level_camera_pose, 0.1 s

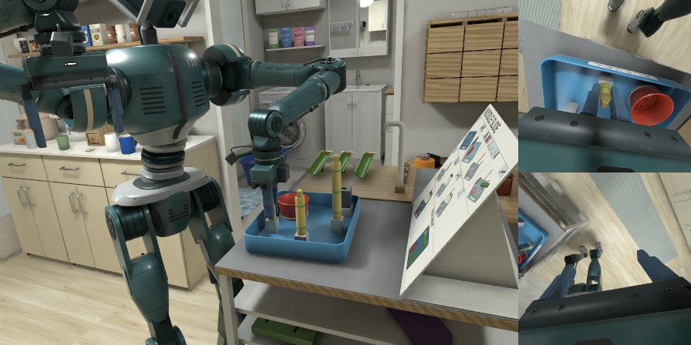R -297 105 609, 0 100 0, -77 0 -64, 110. L 1 363 826, 0 100 1, 35 0 94, 19. Base. Camera 423, -2 31 95, 100 8 0
R426526402500600500423500436110 L500591457500600501535500594019 B500500500

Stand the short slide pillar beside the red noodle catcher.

L500591457499600500535500594000
